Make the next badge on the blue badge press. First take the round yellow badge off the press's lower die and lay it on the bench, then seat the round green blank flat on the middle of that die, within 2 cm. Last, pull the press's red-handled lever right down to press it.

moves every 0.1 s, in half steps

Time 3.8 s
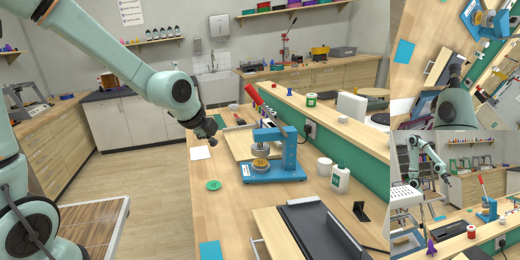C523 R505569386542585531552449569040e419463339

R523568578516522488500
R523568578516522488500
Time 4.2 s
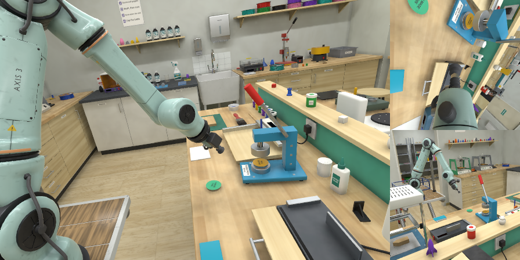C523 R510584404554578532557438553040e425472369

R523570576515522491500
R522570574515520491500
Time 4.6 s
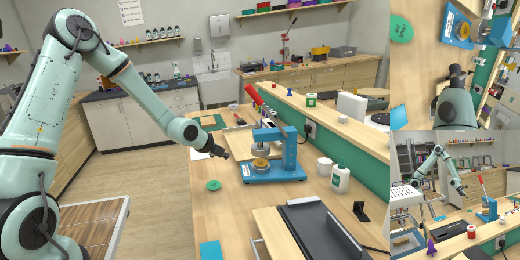C523 R516600421565570531560428536040e427490394

R534562567514518489500
R545558559511514489500
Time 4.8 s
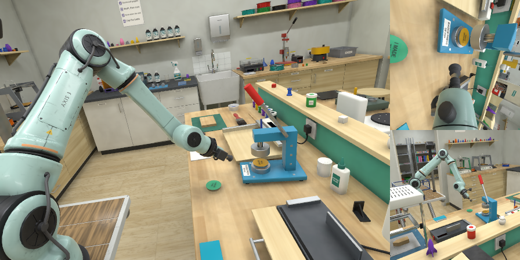C523 R521607428570565530559424528040e428500404

R556552553509510488500e515594562
R561544543509506488500e524586547
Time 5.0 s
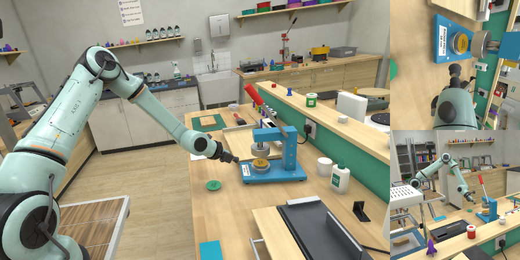C523 R528613434573561529556421524040e429511411

R560536532507502489500e530572532
R546524520504500492500e527550519
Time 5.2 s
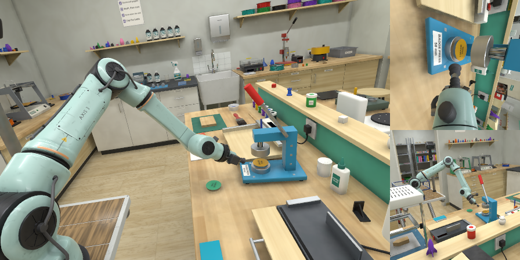C523 R534617437576558530554419522040e432520415

R529512511504500495500
R514504505
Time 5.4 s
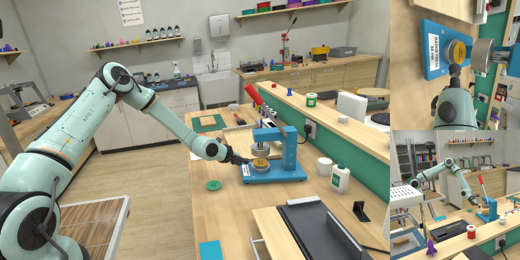C523 R537619438577556530553417521040e435523416

R506500501
R501498502
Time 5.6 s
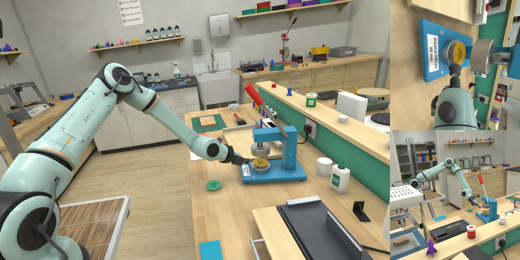C523 R538619439577556531553417521040e436524416

R500498500499500498500
hold
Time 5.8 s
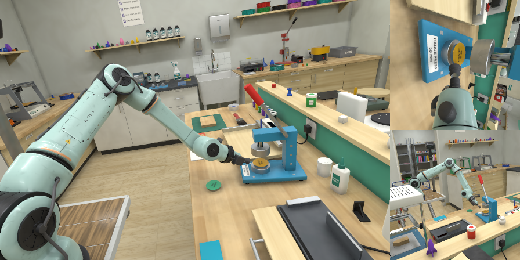C523 R538619439577556530552417521040e435524416

hold
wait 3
R498496497
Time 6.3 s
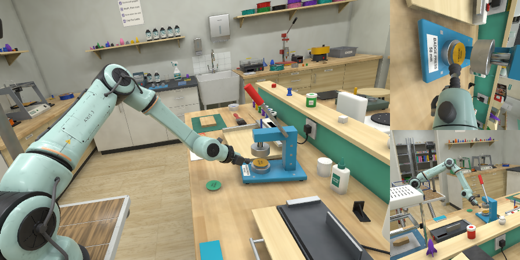C523 R538619439577556530552417521040e435525416

R498494497
hold
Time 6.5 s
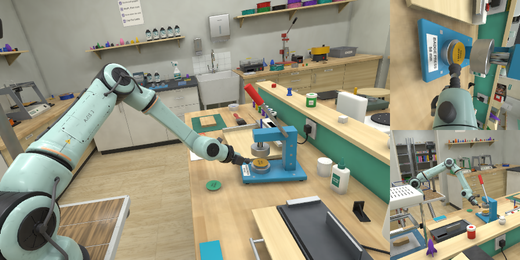C523 R538618439577556530552417521040e435524416

hold
R500498500502500499460
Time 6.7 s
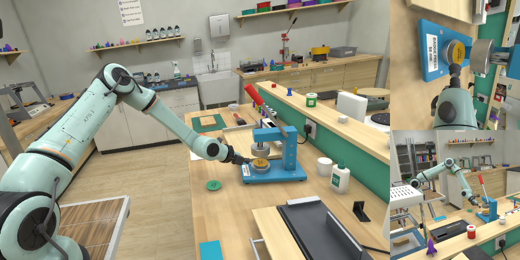C523 R538618439577556530552417521040e435524416

R520504503
R539508505502500496500
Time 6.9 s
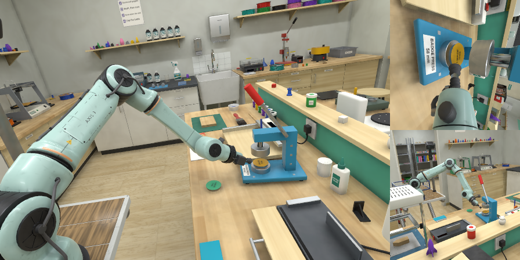C523 R541619439578555531551417520000e437525416

R540506509
R531502511502500496500
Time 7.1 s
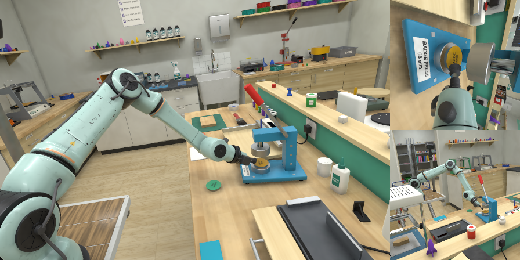C523 R545620441578554531550416520000e440528417

R521500507
R511502501
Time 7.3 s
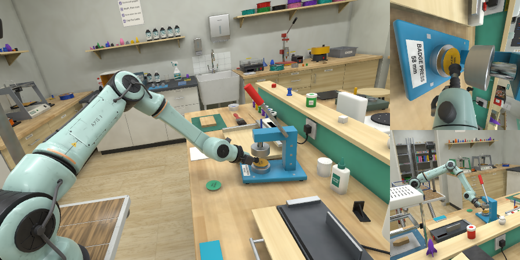C523 R547621442579553531549415520000e441530417

R503506500498500501500
R499510498498500507500
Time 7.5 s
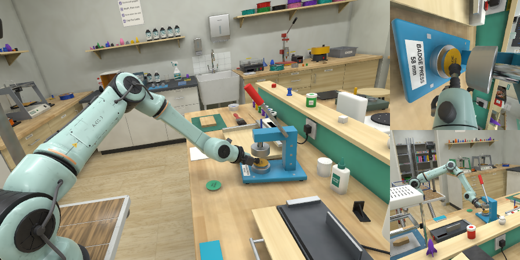C523 R548622442578554531550416520000e442531417

R493506498495500516500
R488502494490500523500
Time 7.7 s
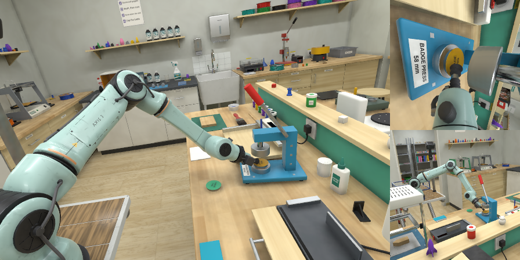C523 R547623441574561529557421522000e443530416

R488500494490500526500
R488500494491500527500
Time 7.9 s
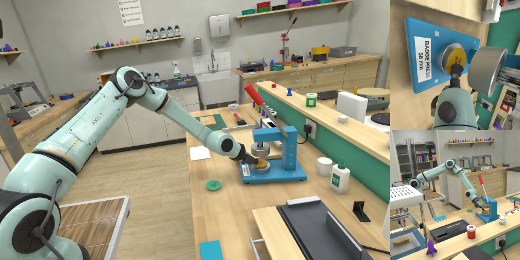C523 R546623441567569526564428526000e444527414

R487502493491500527500
R485504494490500526500
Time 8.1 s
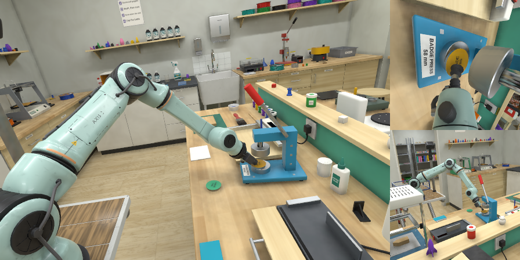C523 R545623440560577524571436528000e447524412

R486504495490500523500
R489504496493500518500
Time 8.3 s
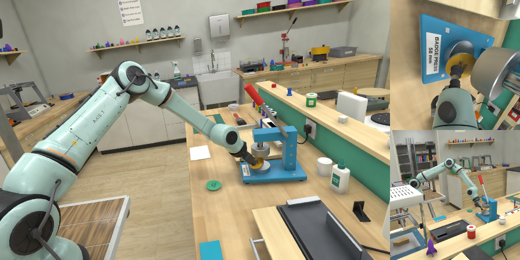C523 R543624440553582521576443530000e448523411

R495502496497500510500
hold
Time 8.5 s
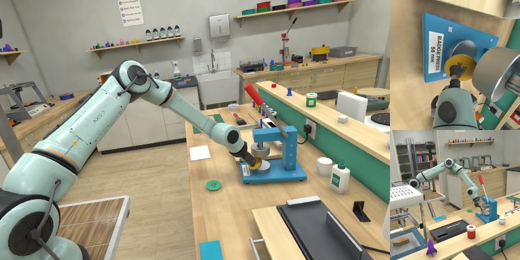C523 R543624440551584520578445531000e449523410

R499498498
hold
R496496498498500501500
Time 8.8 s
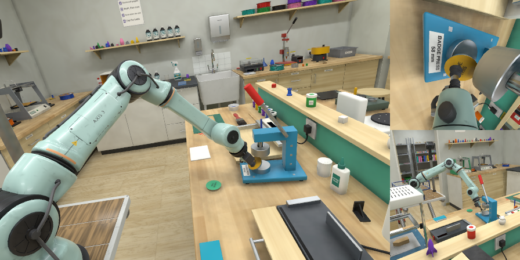C523 R543624439551584520578445531000e449523410

R481492492496500505500
R463486485496500511500
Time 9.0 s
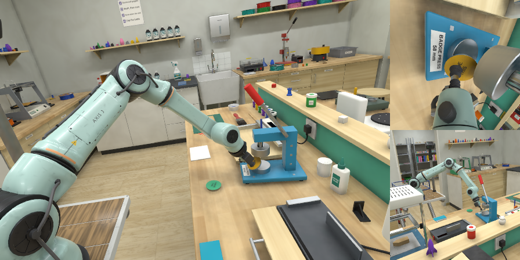C523 R541624439550585519579447531000e448522410

R450488475493500521500
R446492463489500529500
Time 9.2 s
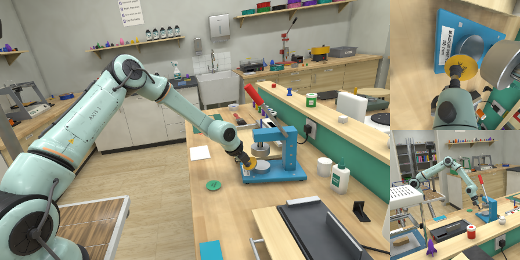C523 R536623436544588517582453533000e447517408

R451496457487500533500e518462468
R457502455487500535500
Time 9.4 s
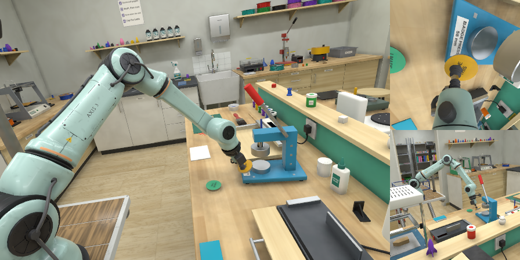C523 R530622431533594513587465535000e449513405

R460508455487500535500
R462516454487500535500
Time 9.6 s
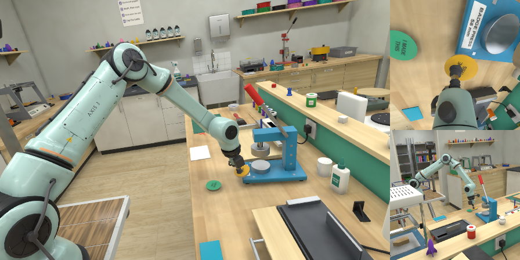C523 R526623426520598508591479536000e452511402

R468526452488500537500
R472536454490500536500
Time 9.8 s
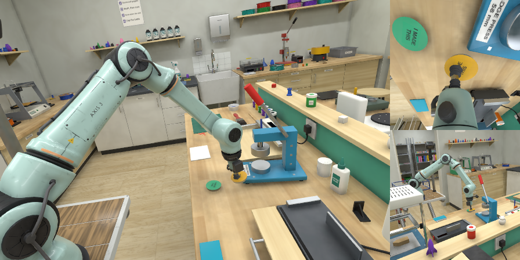C523 R522626421506600503593493537000e456511399

R476544463493500531500
R484546472496500521500
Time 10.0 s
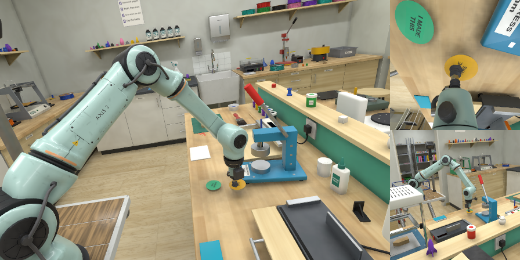C523 R520631417494600500593505537000e461514398

R492538483497500510500
R496526495498500504500
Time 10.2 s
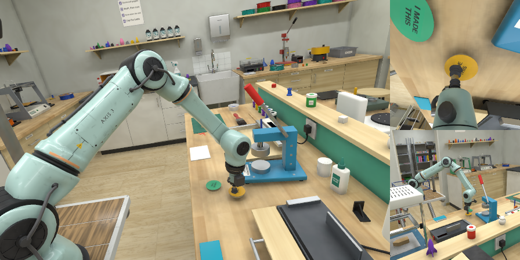C523 R519636415490599499592510537000e464517398

R497512500
hold
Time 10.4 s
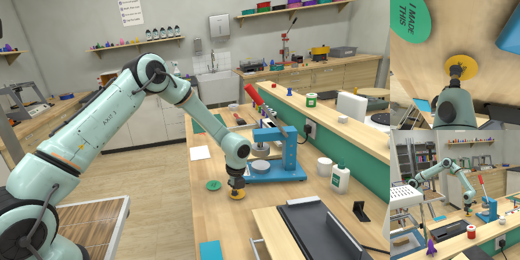C523 R519638415489599499592511537000e465519398

R499498498
hold
hold
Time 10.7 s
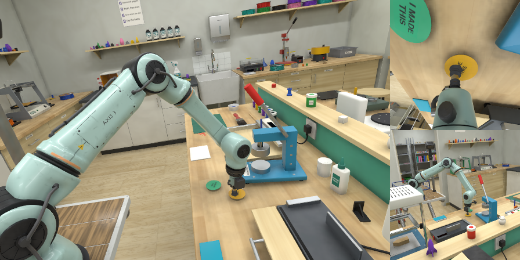C523 R519638415489599499592511537000e465519398

hold
R498498501
R500500503
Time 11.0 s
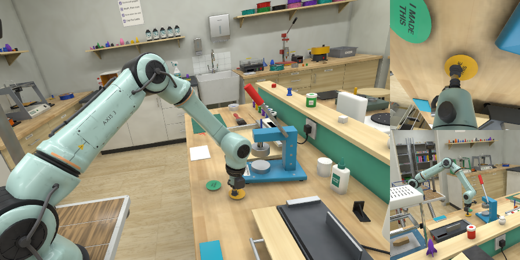C523 R519638415489599499592511537000e465519398

hold
hold
hold
